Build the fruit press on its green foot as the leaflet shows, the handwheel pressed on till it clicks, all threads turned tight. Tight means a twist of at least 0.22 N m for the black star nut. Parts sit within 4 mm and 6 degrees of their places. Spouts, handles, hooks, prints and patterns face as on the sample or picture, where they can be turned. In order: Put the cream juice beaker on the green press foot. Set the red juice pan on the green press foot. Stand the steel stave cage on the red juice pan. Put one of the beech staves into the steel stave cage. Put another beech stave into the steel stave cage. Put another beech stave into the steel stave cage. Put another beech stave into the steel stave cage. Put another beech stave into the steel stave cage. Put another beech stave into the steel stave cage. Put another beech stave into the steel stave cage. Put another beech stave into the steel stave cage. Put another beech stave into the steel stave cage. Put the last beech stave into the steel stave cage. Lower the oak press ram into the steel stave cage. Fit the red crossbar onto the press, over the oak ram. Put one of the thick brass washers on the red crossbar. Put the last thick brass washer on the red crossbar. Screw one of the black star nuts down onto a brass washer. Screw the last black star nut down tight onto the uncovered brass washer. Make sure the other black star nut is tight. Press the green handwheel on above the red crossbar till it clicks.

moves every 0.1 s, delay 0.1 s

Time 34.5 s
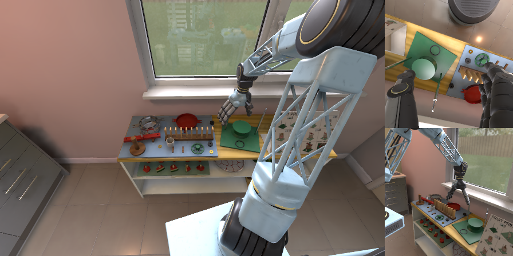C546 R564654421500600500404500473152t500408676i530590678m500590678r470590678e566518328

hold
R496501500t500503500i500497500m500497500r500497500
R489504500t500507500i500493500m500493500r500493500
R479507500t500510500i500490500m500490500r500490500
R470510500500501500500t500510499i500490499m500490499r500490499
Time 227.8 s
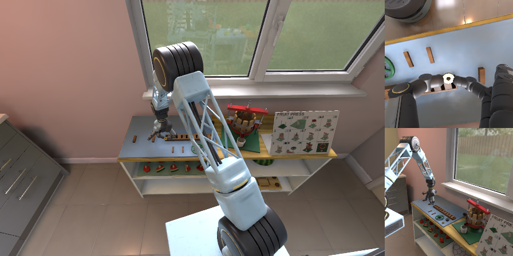C546 R457705424500600500403500523018t500477658i530612668m500519660r470610669e489550357

R545476517500501499500e526484498
R545476516500501499500e527485499
R546476516e528486499
R546476516e528487498
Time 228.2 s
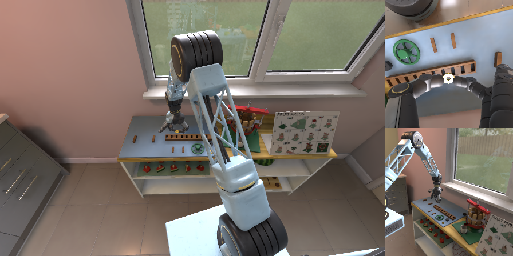C546 R477695431500600500403500525018t500477658i530612668m500519660r470610669e502543357

R545477516500501500500e527489498
R545476517e525490498
R546476516
R546476516500501499500
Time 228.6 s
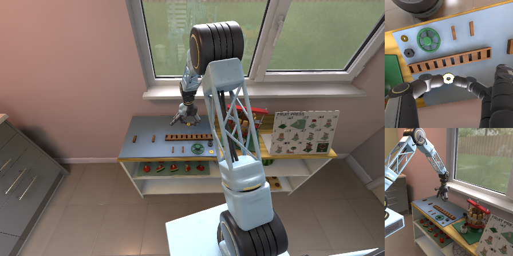C546 R496684438500600500403500525018t500477658i530612668m500519660r470610669e514537356

R546477516
R545477516
R545476517500501500500
R546476516
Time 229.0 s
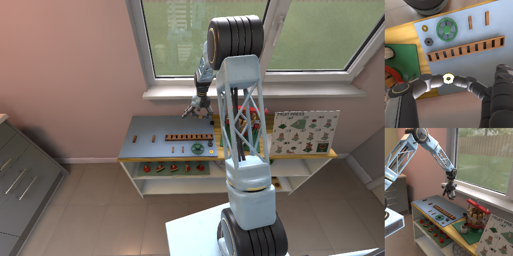C546 R516674445500600500403500526018t500477658i530612668m500519660r470610669e524534355

R546476516
R545476516500501500500
R545477517
R546478517
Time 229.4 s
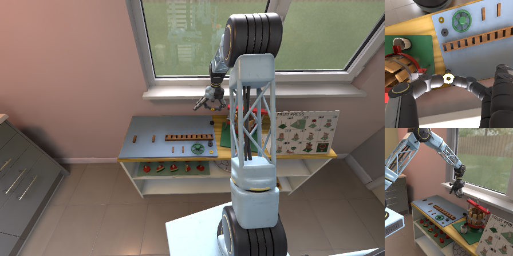C546 R536664452500600500404500527018t500477658i530612668m500519660r470610669e534532354

R546482516500501500500e516504505
R545488515
R540494514
R535498512500501499500
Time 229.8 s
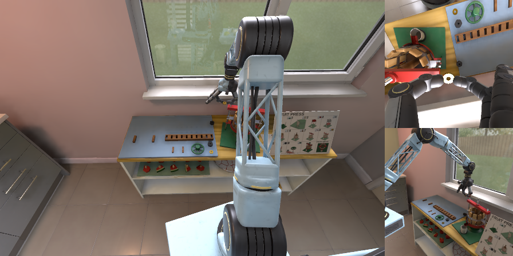C546 R556657459499600500404499528018t500477658i530612668m500519660r470610669e542534356

R525500509
R516501506
R509501503i500499500m500494497
R504499501
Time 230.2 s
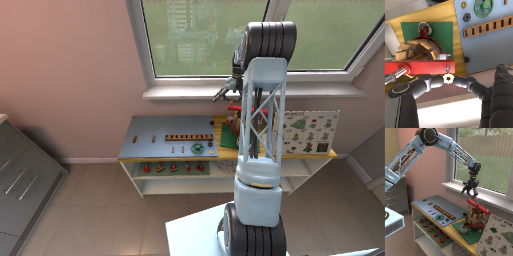C546 R566657462500600500404500529018t500477658i530612668m500519660r470610669e547538359

hold
hold
hold
R498500495500500502500
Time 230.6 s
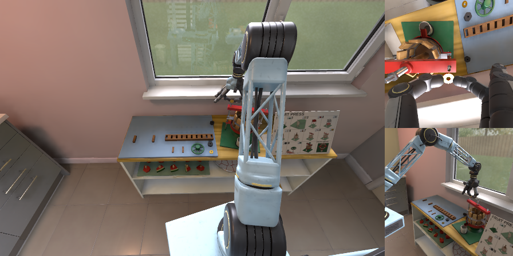C546 R566657462500600500404500529018t500477658i530605672m500519660r470610669e548538360

R497501491501500503500
R498503491501500503500
R498504494
R499504498500500501500
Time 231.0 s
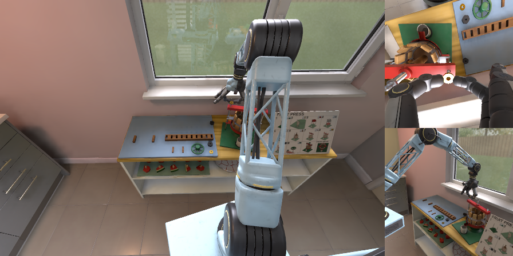C546 R565658459497600501404496529018t500477658i530605672m500519660r470610669e549536358

hold
hold
hold
R499502500
R499504500
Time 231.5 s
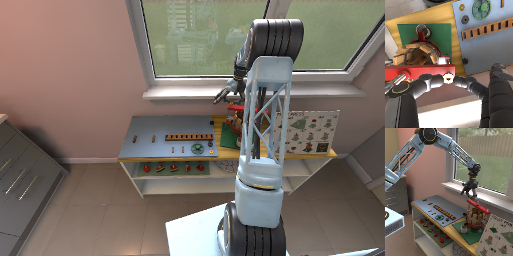C546 R565658459496600501404496529018t500477658i530605672m500519660r470610669e550536357

R500507500
R500509500
R500510500
R500508500
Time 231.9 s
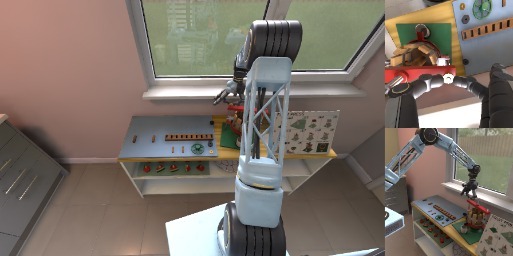C546 R565661459496600501404496529018t500477658i530605672m500519660r470610669e550537358

R500504500
R500501500
hold
hold
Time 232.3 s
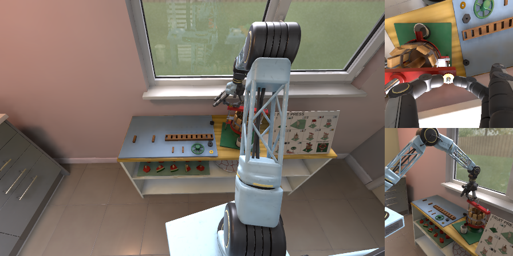C546 R565663459496600501404496529018t500477658i530605672m500519660r470610669e550538359

R500501500t500501499i500503498m500497499r500501500
Rt500500499i500501500m500499500
R500501500t500499500m500501500
Rt500499500r500500501
